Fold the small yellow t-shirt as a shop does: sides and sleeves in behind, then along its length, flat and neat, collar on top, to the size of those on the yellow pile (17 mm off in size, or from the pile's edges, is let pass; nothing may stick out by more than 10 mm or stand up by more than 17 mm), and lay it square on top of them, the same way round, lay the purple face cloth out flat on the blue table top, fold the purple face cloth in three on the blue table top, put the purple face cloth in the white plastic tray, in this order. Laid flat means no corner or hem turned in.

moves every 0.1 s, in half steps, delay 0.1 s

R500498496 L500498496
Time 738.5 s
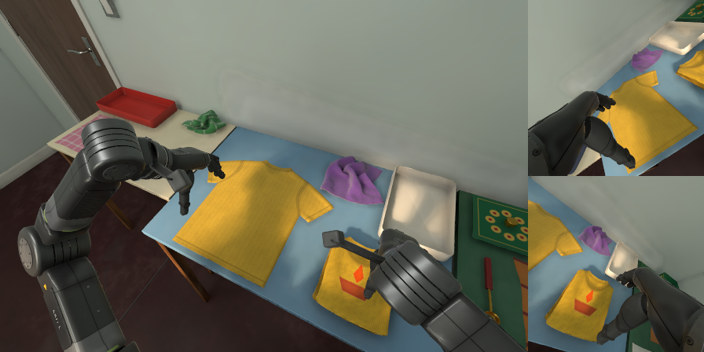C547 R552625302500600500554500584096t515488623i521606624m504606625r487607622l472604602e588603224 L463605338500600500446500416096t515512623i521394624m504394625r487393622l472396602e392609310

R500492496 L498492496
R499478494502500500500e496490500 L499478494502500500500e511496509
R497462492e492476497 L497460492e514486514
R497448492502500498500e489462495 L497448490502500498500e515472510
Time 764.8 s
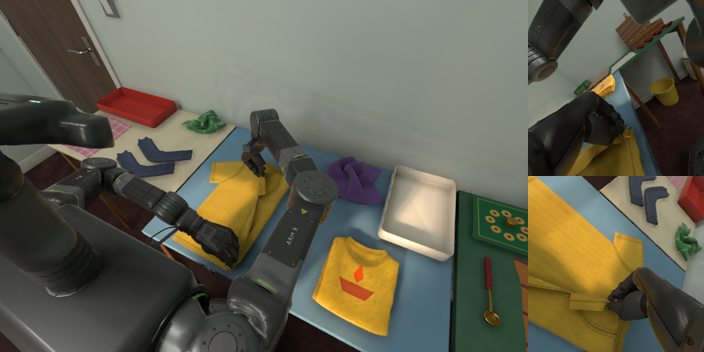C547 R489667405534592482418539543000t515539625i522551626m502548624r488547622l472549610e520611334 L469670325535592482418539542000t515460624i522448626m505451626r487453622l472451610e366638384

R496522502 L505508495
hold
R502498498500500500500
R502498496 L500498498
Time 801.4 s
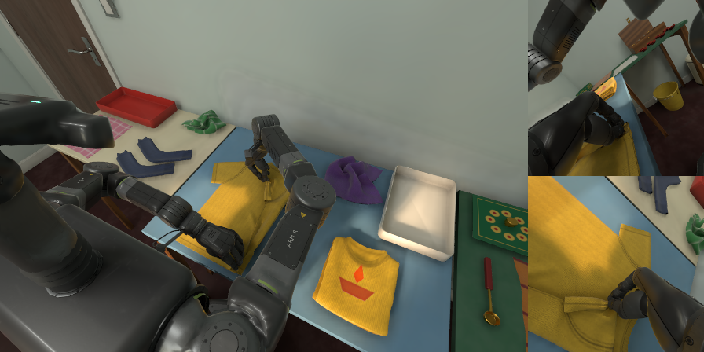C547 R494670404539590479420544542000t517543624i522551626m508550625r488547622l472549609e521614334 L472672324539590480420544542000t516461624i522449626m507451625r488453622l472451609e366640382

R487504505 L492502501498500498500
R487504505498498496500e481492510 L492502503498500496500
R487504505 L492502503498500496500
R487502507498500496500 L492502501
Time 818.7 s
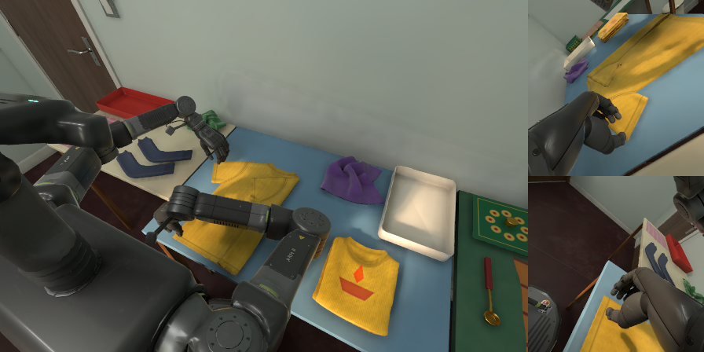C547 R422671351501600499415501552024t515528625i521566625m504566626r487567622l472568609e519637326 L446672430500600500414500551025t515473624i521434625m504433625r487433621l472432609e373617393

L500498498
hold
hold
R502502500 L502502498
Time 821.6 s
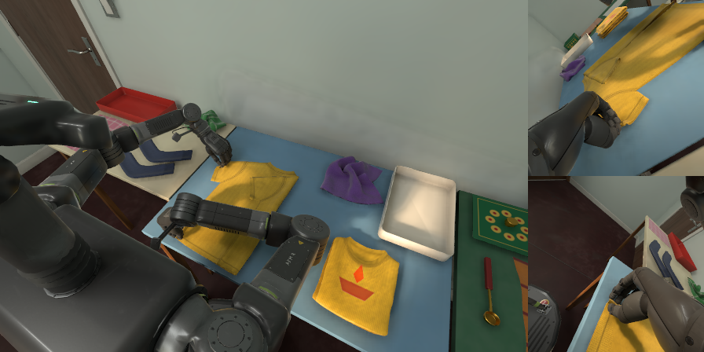C547 R424676351500600500415500552002t515538625i521555626m504554626r487554622l473559609e521639324 L450676429500600500414500551000t513456621i516443624m504447622r487446622l473444609e376619392

Rt500506500i500494499m500494499r500494499l500496500 Lt507471483i503521491r500502500l500502500
Rt500507500i500493498m500495499l500496500 L503506494t507470483i503522491m501506497r500502500l500502500
Rt500505499i500495498m500497498l500494500 Lr500502500l500502500
Rt502519492i498487495m501492496l500495500 Lt505477486m500506498
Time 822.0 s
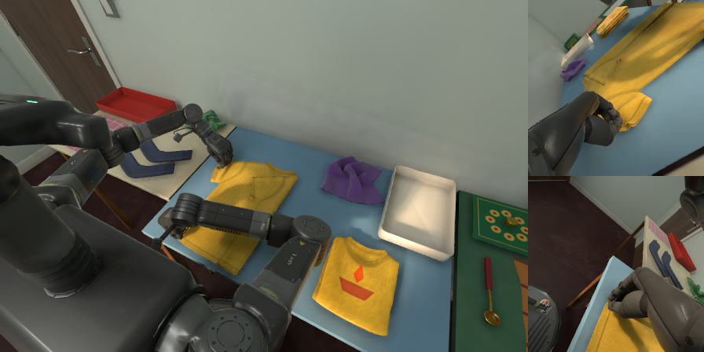C547 R424675351500600500415500552000t515540626i522552626m504551627r487547621l472554609e521639324 L451676429500600500414500551000t515449618i523448624m504448622r487448622l472446609e376619393

Rt504536483i497478490m502487493 Lr500502500l500501500
Rt506545474i496473486m502484491 Lm501507497l500501500
Rm501485492 Lt505477486i496518492m501507497l500501500
Rt507543475
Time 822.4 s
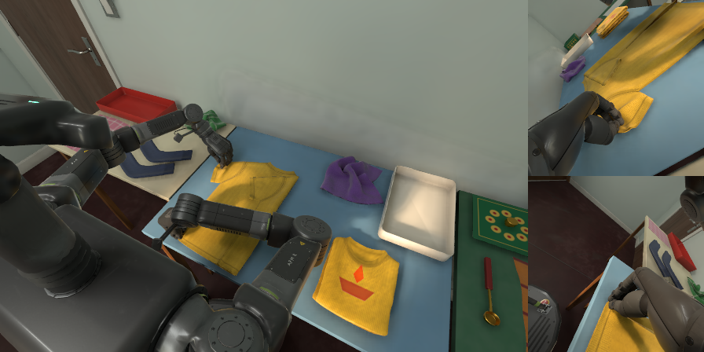C547 R424676351500600500415500552000t514543625i522549625m504550627r487547621l472549609e521639324 L451676429500600500414500551000t515448619i523449624m504449623r487450622l472448609e376619393

Ri496476487 Ll500501500
Lt506476485i497518491m500508497r500501500l500501500
Ll500501500
Lt506475485i497519491r500501500
Li498520490m502508496r500501500l500501500
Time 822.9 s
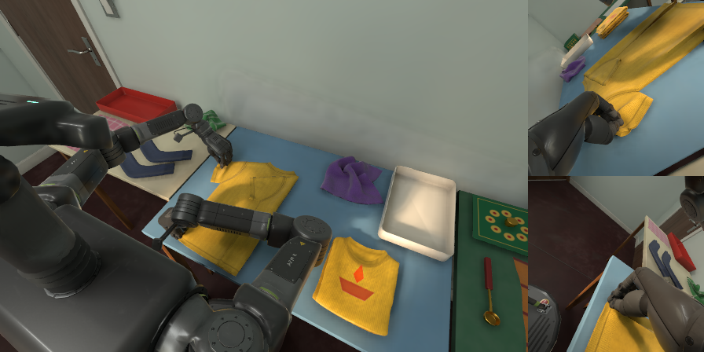C547 R424676351500600500415500552000t514544625i522549625m504551627r487547621l472549609e521639324 L451676428500600500414500551000t513449619i521449624m503450623r487451622l472449609e376619392

R502500496 L498500498t507475484
R502496496500498500500 L498492496500502502500t507475484r500501500
R500494496 L498490496
R500496496
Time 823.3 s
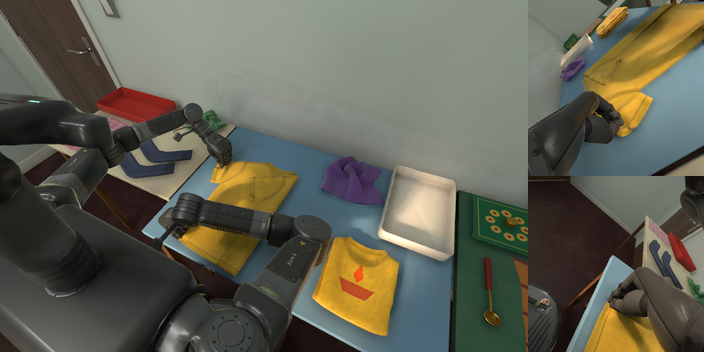C547 R424675351500600500414500552000t513544625i522549625m504551627r487547621l472549609e522638324 L450675429500600500415500552000t514449620i522449625m505449624r487452622l472450609e376619393

hold
hold
R500498498t508536478
Rm502482489
Lt505476485i497519490m500508496r500499500
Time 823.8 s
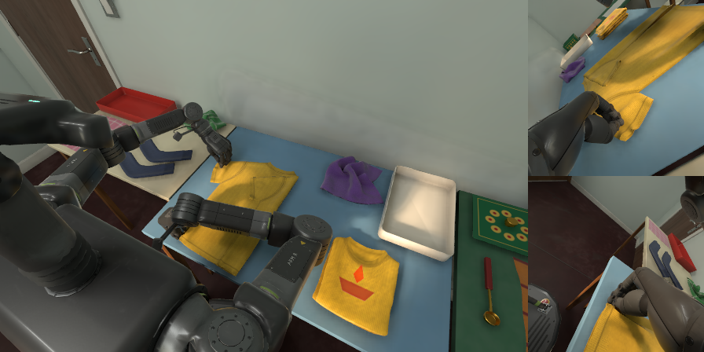C547 R424675351500600500414500551000t512550623i522547625m503553629r487547621l472549609e522638324 L450675428499600500415500552000t514449620i522449625m505449624r487452622l472450609e376619393

L498498498t503490494i498509495m500500499r500493501l499494501
Rm503485491 L496498500t502513503i500492500m500488501r499484501l499484501
Rt508530480 Lt500527504i501485501m499481502r499480500l500481500
L498498500t500527505i501485501m500484502r500485500l501487499
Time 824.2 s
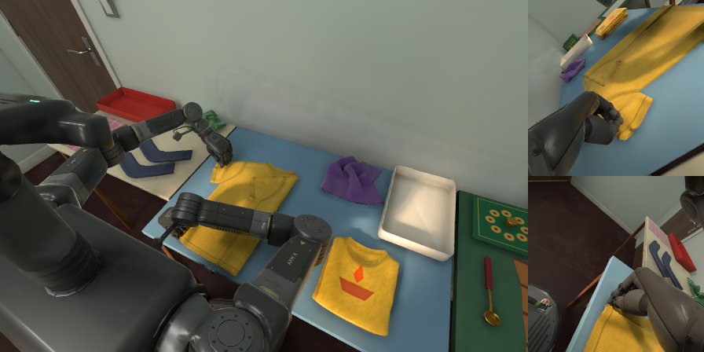C547 R424675351500600500414500552000t513555621i522546624m503549626r487547621l472549609e522638324 L450675429500600500415500552003t515458621i522441625m504439624r487438622l471436610e376619393

L498498500i499489501m500491501r501492499l501493499
Ri496479488 Lt501506501l501496500
Lm500499500
Rt507529481
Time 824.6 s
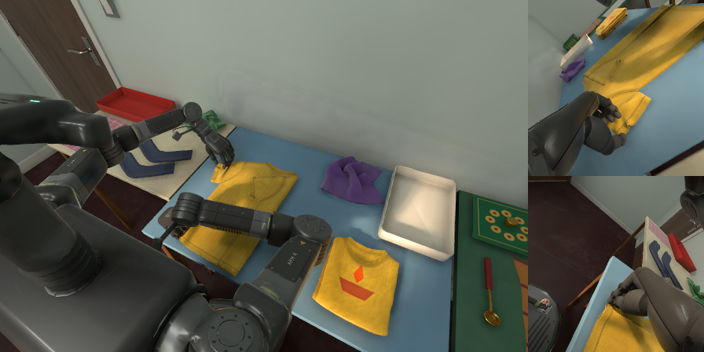C547 R424675351500600500414500552000t513555621i522546624m503549626r487547621l472549609e522638324 L450675429500600500415500552030t515475624i521431626m504430625r488430621l472428610e376619393

hold
Ri496480489
hold
hold
hold
Ri496479488
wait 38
R502494496 L500494498
R502488496 L500490498502500502500
R502486496 L500488498
R502486496 L500488498504500504500
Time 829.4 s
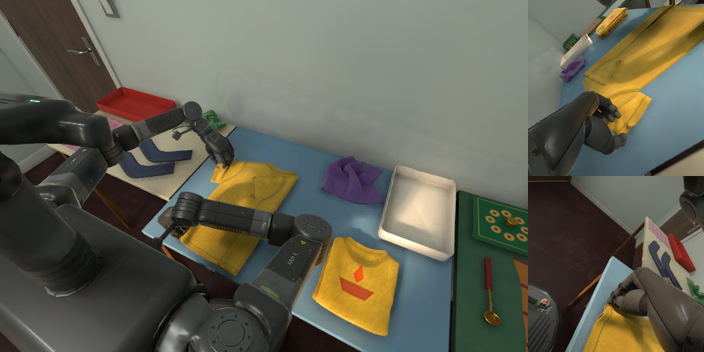C547 R425674350500600500414500552000t513555621i522546624m503549626r487547621l472549609e522638324 L450674429499600500415499552030t515475624i521431626m504430625r488430621l472428610e376618393

R502486496 L498488498
R502486498 L500488498
R502490498 L500492498502500502500
hold
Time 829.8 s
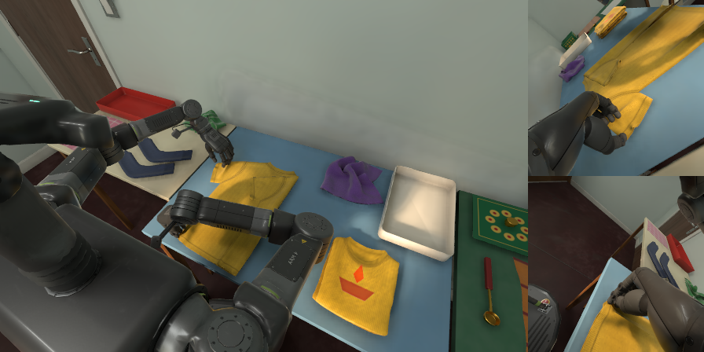C547 R425672350500600500414500552000t513555621i522546624m503549626r487547621l472549609e522637325 L449672429497600502415496552030t515475624i521431626m504430625r488430621l472428610e375617393

hold
hold
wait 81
L500504498498500496500
L502510500495500493500
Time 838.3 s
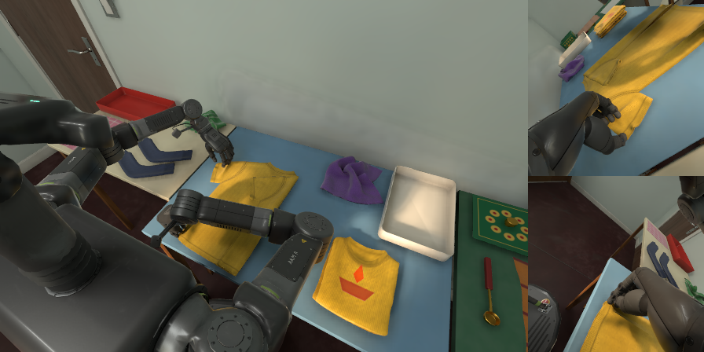C547 R425672350500600500414500552000t513555621i522546624m503549626r487547621l472549609e522637324 L449672429497600502415497552030t515475624i521431626m504430625r488430621l472428610e375617393

L502514500493500491500
L504514500495500491500
L504512500
L504508498
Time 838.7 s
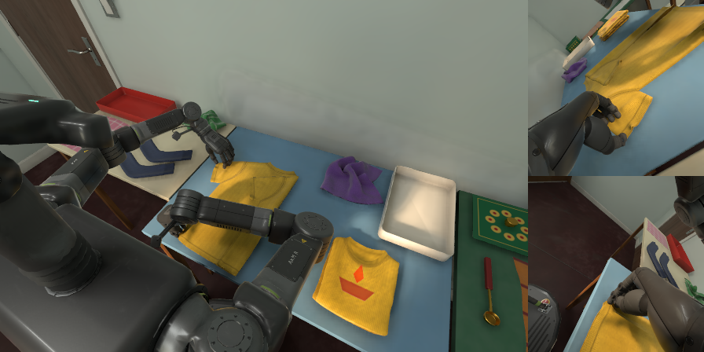C547 R425672350500600500414500552000t513555621i522546624m503549626r487547621l472549609e522637325 L450676430503600498415503552030t516476624i521431626m504430625r488430621l472428610e376620392

L502508496500500500500
R500498498 Lt499500500
Li500500499
hold
L500506498
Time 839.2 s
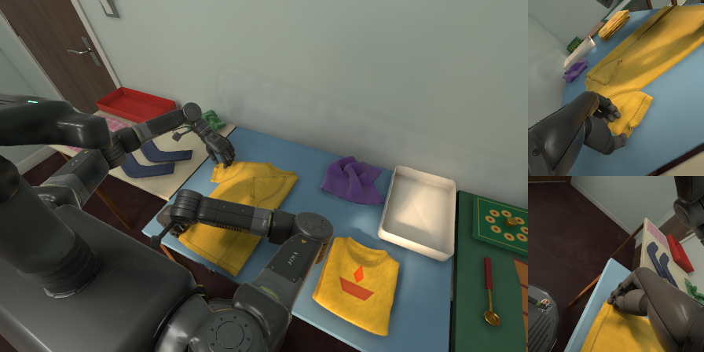C547 R425671350500600500414500552000t513555621i522546624m503549626r487547621l472549609e522637325 L450676430503600498414503552030t516476624i521431625m504430625r488430621l472428610e377620392

hold
Lt499498500m500501500r500503500l500504500
Lt500494499i500502500m500502500r500505500l500505500
Lt500489498i500504499m500503499
Li500504499
Lt500496500i500502500r500502500l500502500
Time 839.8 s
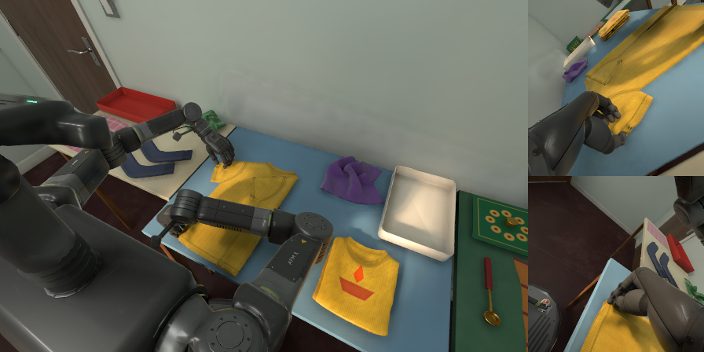C547 R425671350500600500414500552000t513555621i522546624m503549626r487547621l472549609e522637325 L450676430503600498414503552021t515469623i521433624m504433625r488435621l472433610e377620392

Lt500501501
Lt500504501m500500501r500502500l500502500
Lm500501501r500502500l500502500
hold
Lt500504501
Lr500501500l500501500
hold
Lt500504501i500499500
hold
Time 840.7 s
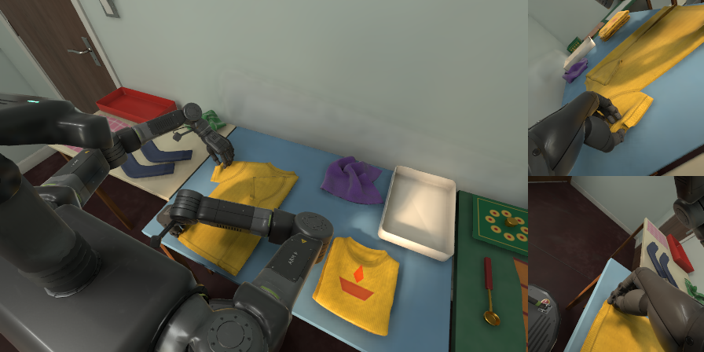C547 R425671350500600500414500552000t513555621i522546624m503549626r487547621l472549609e522637325 L451676430503600498415504552019t515468623i521434624m504435625r488439621l472437610e377620392

hold
Lt500500501i500501500m500501500
L500504496t500494499i500504500m500502500
L505506495t501487496i499508498m500504498
L507506491t501485495i499509498m500505499r500501500l500501500
L507504493m500504499r500502500l500502500
L507504493
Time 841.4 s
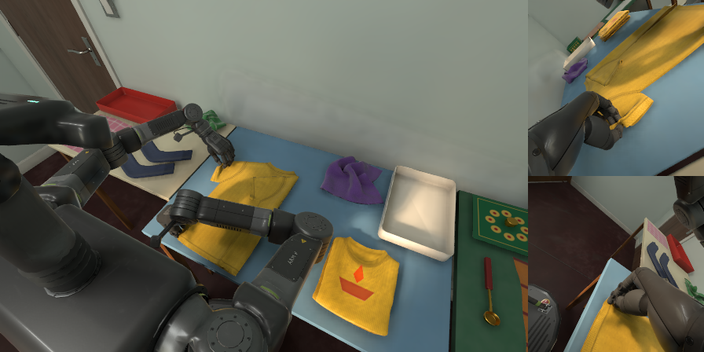C547 R425671350500600500414500551000t513555621i522546624m503549626r487547621l472549609e522637325 L452676429503600498415504552001t516457620i520441623m504440623r488439621l472437610e377621392

L507504493t501494498i500504499m500502500r500502500l500502500
L507504493i500504499r500502500l500502500
L509506493t501493498i500505499
L509506491m500501500l500502500
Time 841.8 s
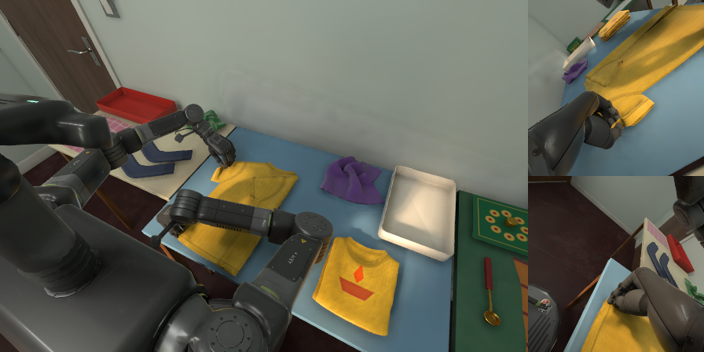C547 R425671350500600500414500551000t513555621i522546624m503549626r487547621l472549609e522637325 L453676428503600498415504552000t516457620i521442623m504443623r488442621l472440610e378621392

L507506493t501492497i500505499r500501500
L505506495t501491497i500505499m500502500r500502500
Ll501501500
Li500506499
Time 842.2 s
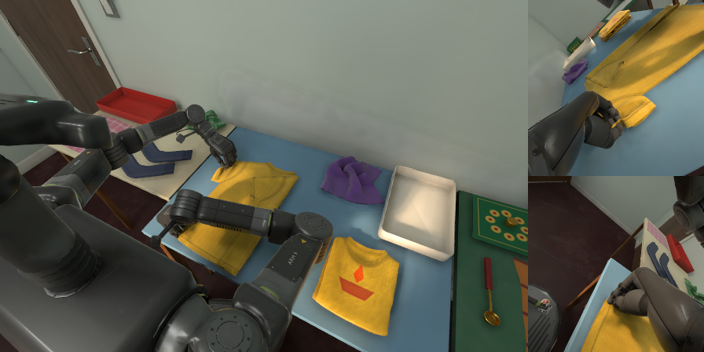C547 R425671350500600500414500551000t513555621i522546624m503549626r487547621l472549609e522637325 L454676428503600498414504552000t516457621i521443623m504444623r488443621l472441610e378621392

Lt501490496r500501500l500502500
Lm500502500
Lt501489496i499506498r500501500
Lr500501500
Li499507498m500502500r500501500l500501500
Lt501488496r500501500
Lr500501500
Lm501502499r500501500l500501500
Lt502487495i500508497m501503499r500502500
hold
Lm500503499
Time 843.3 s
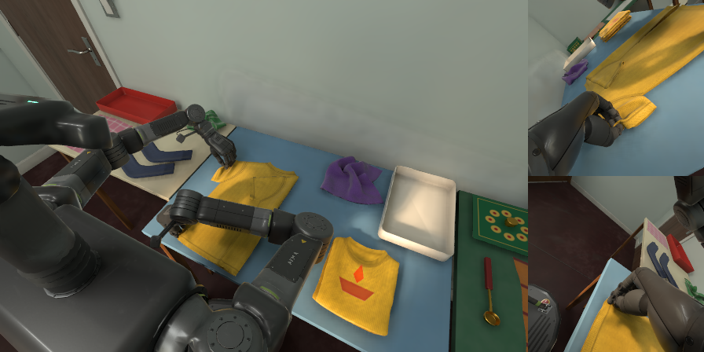C547 R425671350500600500414500552000t513555621i522546624m503549626r487547621l472549609e522637325 L454676428503600498415504552000t516457622i521444624m504445624r488448621l472445610e378621392

hold
hold
Ll501501500
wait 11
R507496495502500502500 L507490491504500504500
R511494491504500504500 L514472486505500509500
R515492490505502505500 L520458482507500509500i499509497
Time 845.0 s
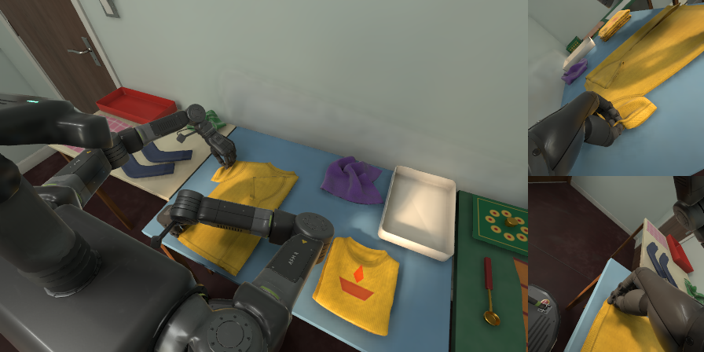C547 R426671350499600501414499551000t513555621i522546624m503549626r487547621l472549609e524637323 L455674427501600499414501552000t516457622i521443624m504445624r488448621l473446609e378620393

R516492488505502505500 L522454482505500509500
R514492487503500506500 L522456482505500509500
R513492489503500506500 L524458481505500509500
R515492492503500506500t502488504i500505501m501502499r500504500l500504500 L526460481505500509500m500503499
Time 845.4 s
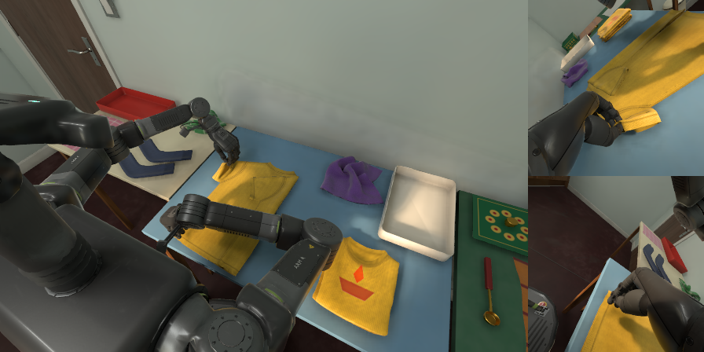C547 R428670348495600504415494552000t513555621i522546624m503549626r487547621l472549609e528638320 L460666424495600503415494552000t516457622i520443625m504445624r488448621l473446609e380615394

R515492490503500506500t501487504i500505500 L529462479505500507500
R513490489503500506500i501504500m501501499 L531460477505500507500
R513490489505500507500t500496501i500499499m501497498 L533460476505500507500t502487495
R513490489505500507500t500493502i501501501m500498499 L535460476503500506500m500503499e530470503
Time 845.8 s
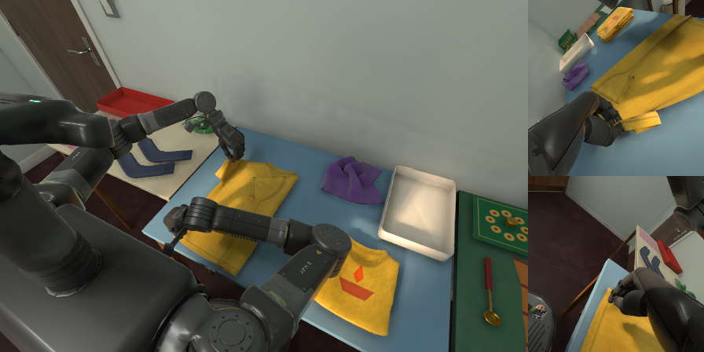C547 R431668347490599506415488552000t514554621i522548623m503552626r487551621l472553609e532639316 L465658420490599506415488551000t516457622i520443625m504445624r488448621l473446609e385611395

R513490489503500506500t499492502 L535464476503500506500
R513490491503500506500i501502501 L535468476503500506500i500510497r500501500l500501500
R513494491503500506500t498492502i502502502 L535474474503500506500m500504499
R513494489505500507500 L537480476505500507500t502486494
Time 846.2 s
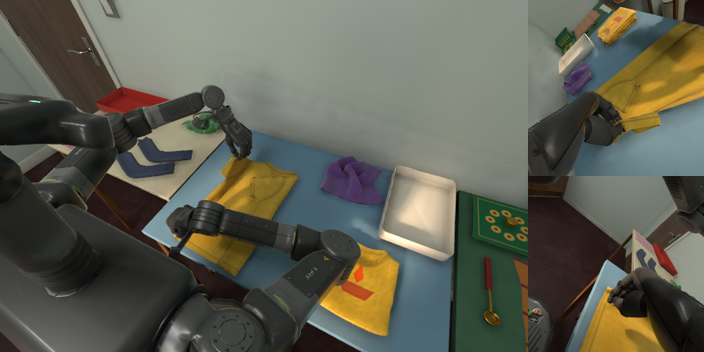C547 R433667345486599509416483551000t514553620i523547624m503551626r487551621l472553609e536639312 L472652416485599508416483551000t516457623i521444625m504446624r488449621l473447610e391606395

R513496489505500507500 L537486474505500507500i499510496
R513498489505500507500t497491502i501504501m501500500 L535496474505500507500r500501500l500501500
R513502491503500506500i501504501 L535506476505500507500m501504498
R513504491503500506500i502503501 L537516476503500506500
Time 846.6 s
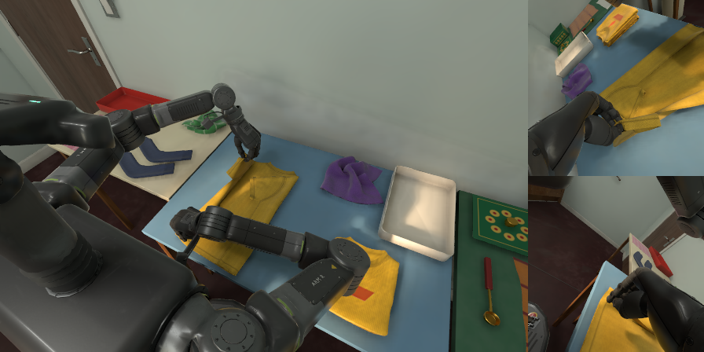C547 R436666344481598512417478551000t514551620i524547625m503550626r487551621l472553609e540641307 L479652411481597512417477550000t515457623i521444625m504446625r488449621l473448610e398604394

R511504489505500507500t496494501m499500500 L537522476503500506500
R511504489505500507500 L535528476505500507500
R511506489503500506500 L535528476505500507500e540502489
R511508491503500506500 L535528476505500505500e540502489
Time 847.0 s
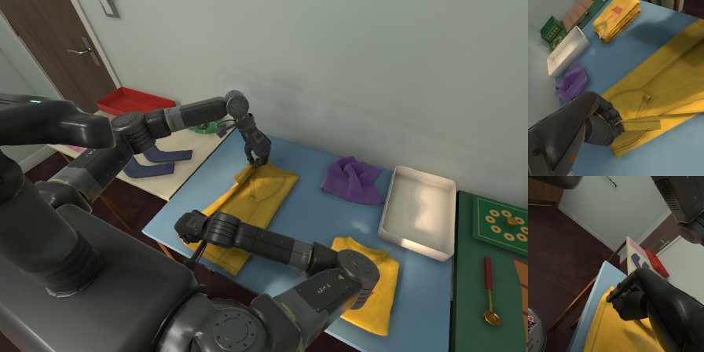C547 R438668342477596515418473550000t513550619i525549625m502550626r487551621l472553609e543642300 L487657407476596514418472550000t516457623i521444625m504446625r488450621l473448609e407605392

R511506493503500506500m501500500 L535526478504500504500e540504487
R509506493504500504500i501502500 L531528477504500504500
R509506493502500504500 L531528477
R507508493502500504500 L531528479502500502500
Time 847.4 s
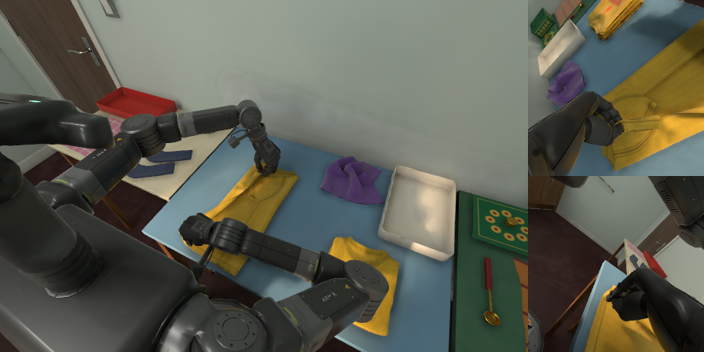C547 R440669341473595517419468550000t514550620i525548625m503550626r487551621l472553609e546643295 L493663403473595517419468549000t516457623i521444625m504446625r488450621l473448609e414607390

R507508493 L531528479502500502500
R507508493504500502500 L529530479504500502500
R507508495504500502500 L526530481504500502500
Rt495495501i502503501 L516518488
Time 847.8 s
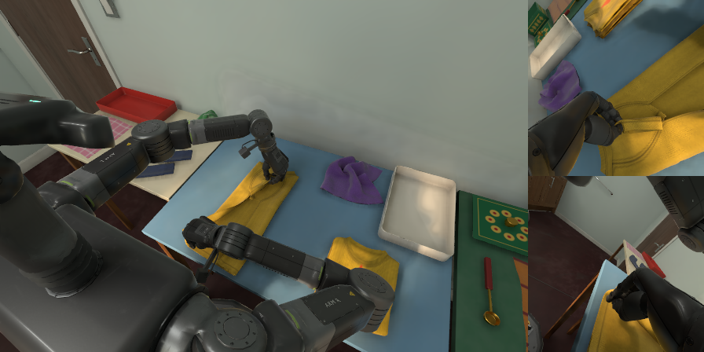C547 R442671340471594518420466549000t514549620i525548625m503549626r487551621l472553609e547643291 L499669399471594518419466548000t516457623i521444625m504446625r488450621l473448609e421610386

R500502498 L507506495
L498498500
hold
hold
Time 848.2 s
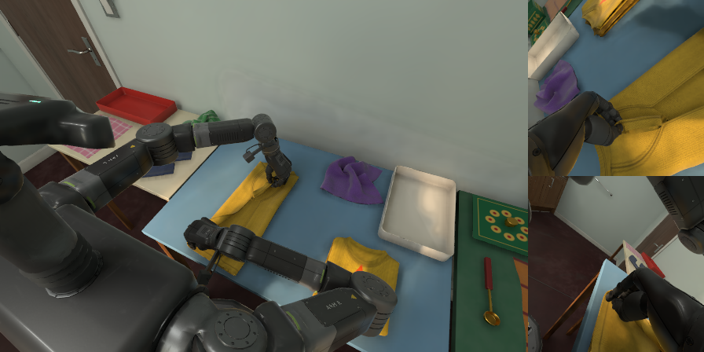C547 R442671340471594519420466549000t514549619i527550626m503549626r487551621l472553609e548644290 L500670398471594518420465548000t516457623i521444625m504446625r488450621l473448609e422610386

hold
hold
R496498500i500501500 L498496502
R496498502 L496496502
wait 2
